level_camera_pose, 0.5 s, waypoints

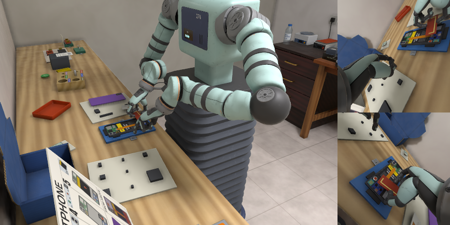R -130 544 951, 0 100 0, -85 0 -53, 14, tips 14 21 90, 15 57 92, 6 36 55. L -68 510 768, 0 100 0, 100 0 -3, 0, tips 27 -66 80, 25 -92 102, 5 -34 54. Base. Camera 585, 0 49 87, 100 1 0
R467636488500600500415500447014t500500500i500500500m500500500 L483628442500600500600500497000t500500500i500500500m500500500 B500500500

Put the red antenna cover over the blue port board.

R471640485500600501411501455000t500502499i501496499 Li500500499
